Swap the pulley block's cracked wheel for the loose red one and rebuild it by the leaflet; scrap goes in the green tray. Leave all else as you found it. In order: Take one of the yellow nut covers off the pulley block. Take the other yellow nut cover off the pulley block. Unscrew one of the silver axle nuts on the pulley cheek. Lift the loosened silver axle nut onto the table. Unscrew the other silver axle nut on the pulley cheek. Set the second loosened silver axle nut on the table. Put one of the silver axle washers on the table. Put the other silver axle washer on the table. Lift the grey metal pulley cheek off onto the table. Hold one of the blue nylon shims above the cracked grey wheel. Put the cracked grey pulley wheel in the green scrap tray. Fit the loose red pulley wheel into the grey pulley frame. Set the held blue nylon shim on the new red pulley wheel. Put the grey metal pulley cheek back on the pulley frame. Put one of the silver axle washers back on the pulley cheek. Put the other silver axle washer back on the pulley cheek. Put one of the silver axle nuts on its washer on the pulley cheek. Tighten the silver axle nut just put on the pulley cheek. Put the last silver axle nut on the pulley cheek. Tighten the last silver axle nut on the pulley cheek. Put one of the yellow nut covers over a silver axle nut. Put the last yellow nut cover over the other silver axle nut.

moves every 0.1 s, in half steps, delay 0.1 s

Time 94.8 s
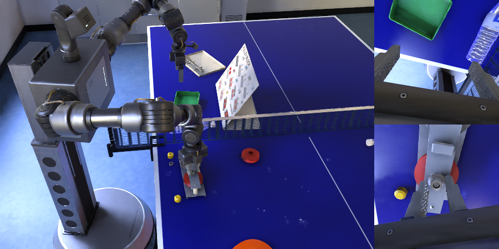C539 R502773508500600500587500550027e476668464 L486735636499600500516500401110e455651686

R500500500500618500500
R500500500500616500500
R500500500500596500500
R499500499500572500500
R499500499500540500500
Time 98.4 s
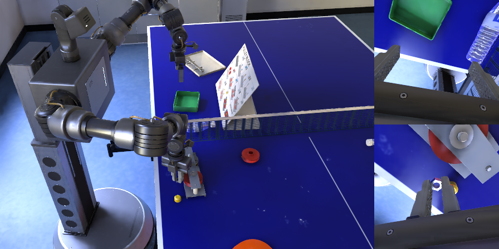C539 R485780498500600500586500449016e472680448 L486735636499600500516500401110e455651686

R495552497500526500500
R497532500500510500500
R500516500
R500506500500500500512
hold
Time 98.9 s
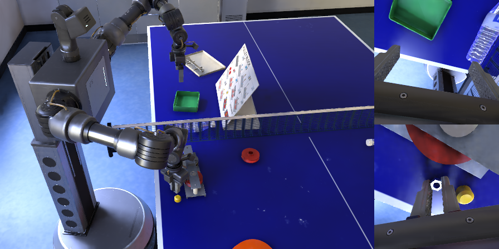C539 R484790498500600500577500436016e472687449 L486735636499600500516500401110e455651686

hold
hold
hold
hold
R500484500e500482500
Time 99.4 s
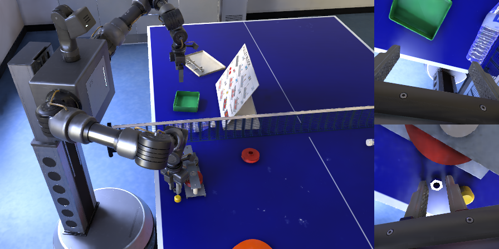C539 R484790498500600500577500436028e472687449 L486735636499600500516500401110e455651686

R500466500500504500510e499470499
R503442503500516500500e496454493
R508426506500532500500e495448494
R525416513500548500500e497442505
R540420521500556500500
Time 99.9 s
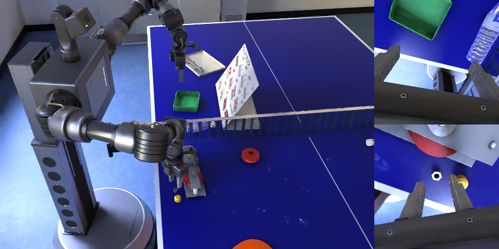C539 R486775499500600500562500422038e471676448 L486735636499600500516500401110e455651686

R558438531500558500500
R570458539500558500500
R566486535500552500500
R554506527500544500500
R530516516500526500500
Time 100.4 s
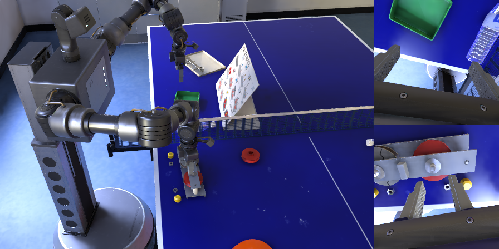C539 R501767507500600500520500402038e474673458 L486735637499600500516500401110e455651686

R511512506
R500506500
hold
hold
hold
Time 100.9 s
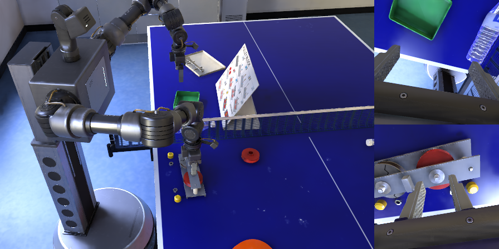C539 R502769508500600500516500401038e475674459 L486735636499600500516500401110e455651686

R501518499
R501534499
R500536500
R500524500
R500512500
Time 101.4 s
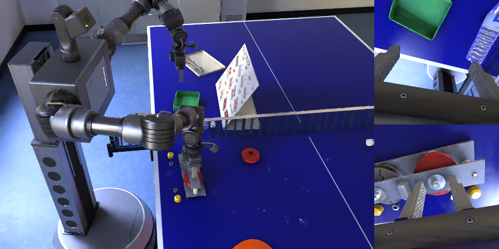C539 R502774508500600500516500401038e476678460 L486735636499600500516500401110e455651686

R500504500
hold
R500500500500500500480
hold
hold
hold
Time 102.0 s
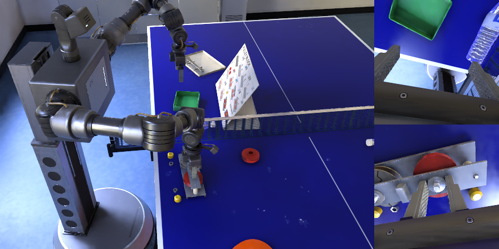C539 R502776507500600500516500401027e476679460 L486735636499600500516500401110e455651686

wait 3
R500490500
R500480500
R500468500
R494464500
R469462504
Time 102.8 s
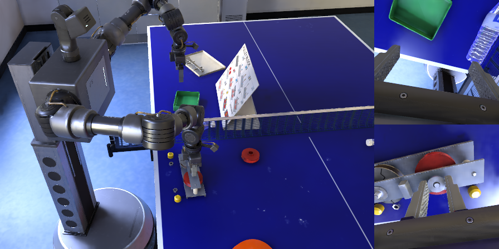C539 R503772508500600500516500401027e475677459 L486735636499600500516500401110e455651686

R440470508e491470484
R419498511
R416532511
R434566511
R457584506
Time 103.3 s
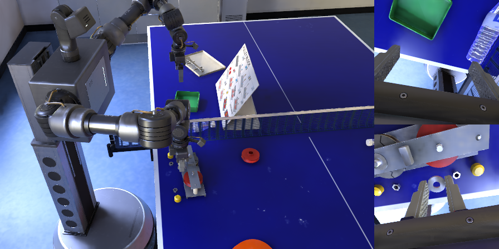C539 R486771510501600500516500401027e475677457 L486735636500600500516500401110e455651686

R476588503
R487578501
R496556501
R497534500
R500516500
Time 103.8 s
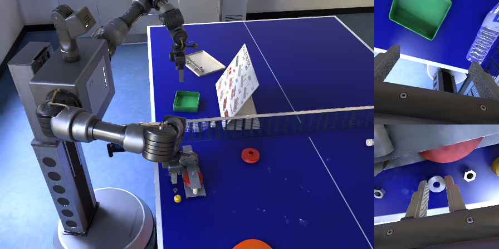C539 R482789511500600500516500401027e476690458 L486735636499600500516500401110e455651686

R500506500500500500511
R500502500
hold
hold
hold
hold
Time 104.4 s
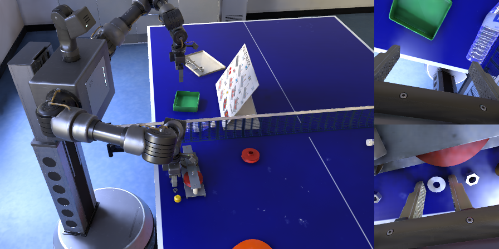C539 R482791511500600500516500401038e475691458 L486735636499600500516500401110e455651686

R500488500
R500470500
R503446503
R504428507e500440503
R512416516
R520414528
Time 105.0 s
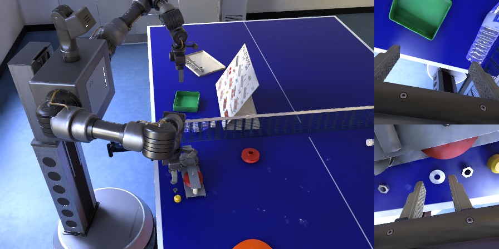C539 R483779512500600500516500401038e475680459 L486735636499600500516500401110e455652686

R532424544
R541442557
R550466571
R553490574
R548512565
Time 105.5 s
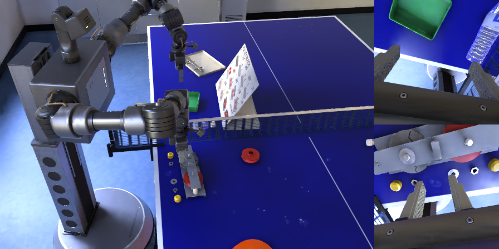C539 R492764525500600500516500401038e478672473 L486735636499600500516500401110e455652686

R534524547
R519524524
R507516507
R500508500
hold
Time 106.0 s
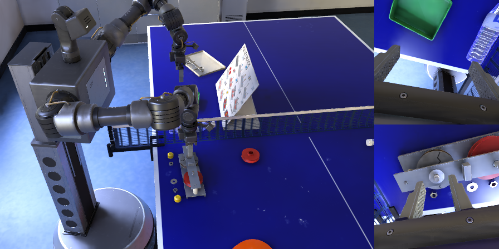C539 R498769533499600500516500401038e479676481 L486735636499600500516500401110e455652686

hold
hold
hold
R501518499
R501534499
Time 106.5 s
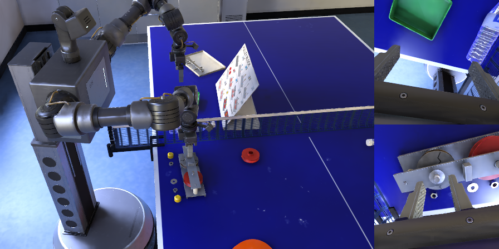C539 R498769533500600500516500401038e479676481 L486735636499600500516500401110e455652686

R500536500
R500524500
R500512500
hold
hold
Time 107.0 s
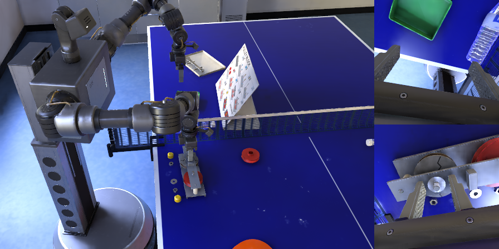C539 R499775533500600500516500401038e480680481 L486735636499600500516500401110e455652686

R500500500500502500480
hold
hold
hold
hold
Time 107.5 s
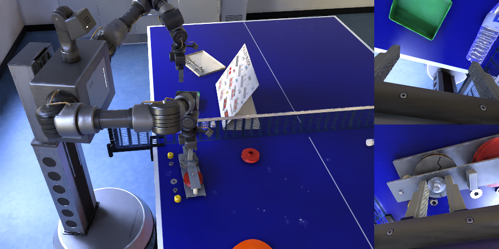C539 R499775533500600500515500401027e480680481 L486735636499600500516500401110e455652686

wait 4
R500492500
R500482500
R500468500
R495460497
R473460484
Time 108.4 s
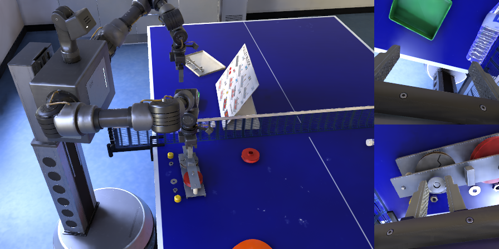C539 R498770533500600500515500401027e479677480 L486735636499600500516500401110e455652686

R446472470500498500500e491460463
R430500461e491470460
R424532461
R439566468
R460586479
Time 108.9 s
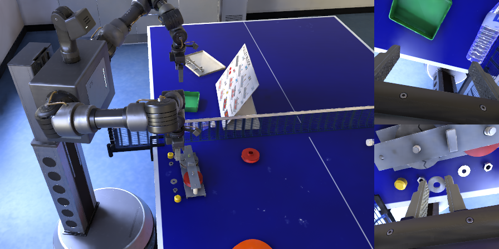C539 R483773525500600500516500401027e478675471 L486734636500600500516500401110e455652686

R479588489e505582493
R489578494e504572499
R495554497
R499534499
R500516500
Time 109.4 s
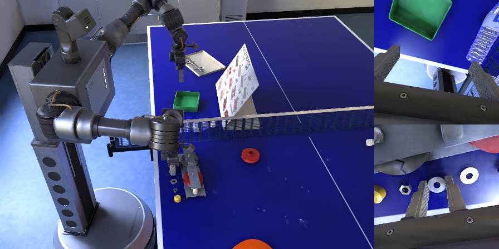C539 R480790524500600500516500401027e479690471 L486735636499600500516500401110e455652686

R501506501500500500511
hold
R500502500
hold
hold
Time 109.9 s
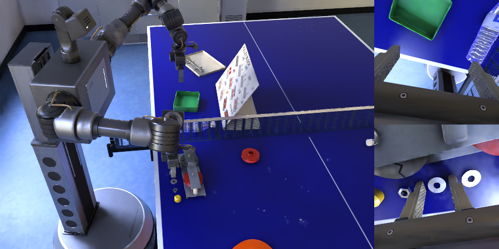C539 R480791524500600500516500401038e479691471 L486735636499600500516500401110e455652686

hold
R500486500
R500470500500500500490
R503442500
R507422499
R520404495
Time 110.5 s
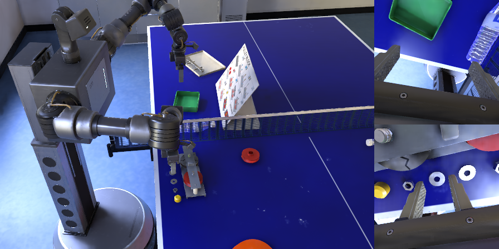C539 R481780524500600500516500401028e478683470 L486735636499600500516500401110e455652686

R537404493e492422491
R566420489e492432494
R584448489
R577492487
R559522490
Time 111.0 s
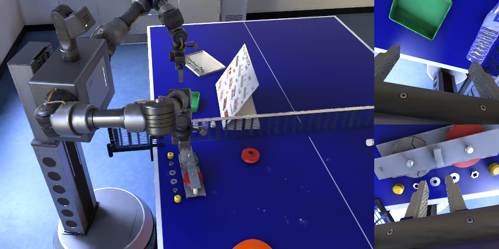C539 R496764521500600500516500401028e477670469 L486735636499600500516500401110e455651686

R533530495
R513520499
hold
R499502499
hold
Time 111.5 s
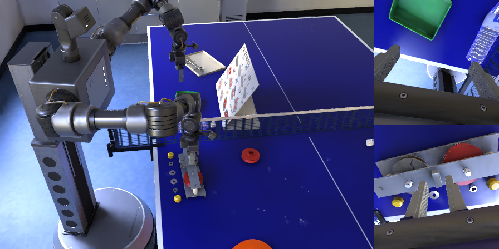C539 R500769521500600500516500401028e478673470 L486735636500600500516500401110e455651686

hold
hold
R500516500
R500532500
R499534501500502500500
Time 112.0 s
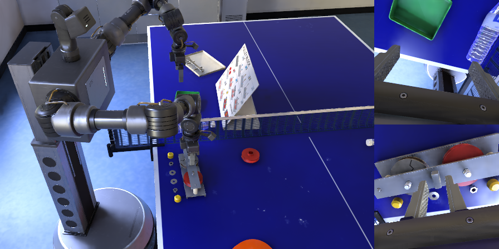C539 R500772520500600500516500401028e478676470 L486735636499600500516500401110e455651686

R500522500
R500512500
hold
hold
R500498500500500500472
